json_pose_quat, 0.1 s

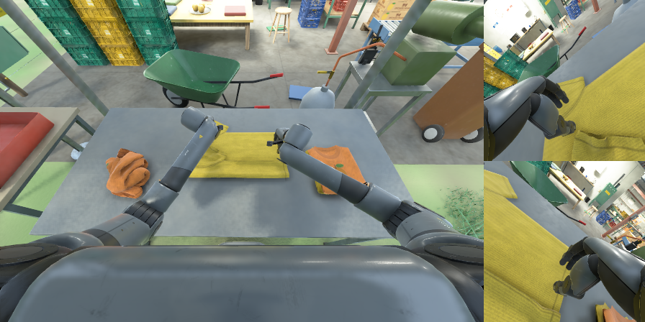R 572 -170 51, 1 0 -100, 100 0 1, 35, tips 17 21 124, 26 72 125, 6 72 124, -15 72 121. L 641 149 57, 0 1 -100, -100 1 0, 40, tips 17 -19 124, 26 -75 125, 6 -75 125, -15 -75 121. Base. Head 0 58. Camera 119 0 650, 53 0 -85, 0 -100 0
{"right": {"position": [0.572, -0.170, 0.051], "rotation": [0.005, 0.709, 0.706, 0.002], "gripper": 0.035, "thumb": [0.017, 0.021, 0.124], "index": [0.026, 0.072, 0.125], "middle": [0.006, 0.072, 0.124], "ring": [-0.015, 0.072, 0.121]}, "left": {"position": [0.641, 0.149, 0.057], "rotation": [0.003, -0.704, 0.710, 0.004], "gripper": 0.040, "thumb": [0.017, -0.019, 0.124], "index": [0.026, -0.075, 0.125], "middle": [0.006, -0.075, 0.125], "ring": [-0.015, -0.075, 0.121]}, "base": [0.000, 0.000, 0.000], "head": [-0.001, 1.013]}

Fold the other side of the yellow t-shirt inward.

{"right": {"position": [0.591, -0.169, 0.058], "rotation": [0.006, 0.709, 0.705, 0.003], "thumb": [0.016, 0.021, 0.123], "index": [0.026, 0.072, 0.124], "ring": [-0.015, 0.073, 0.121]}, "left": {"position": [0.662, 0.149, 0.062], "rotation": [0.005, -0.706, 0.709, 0.002], "index": [0.027, -0.075, 0.125], "ring": [-0.016, -0.075, 0.121]}, "head": [-0.004, 1.013]}
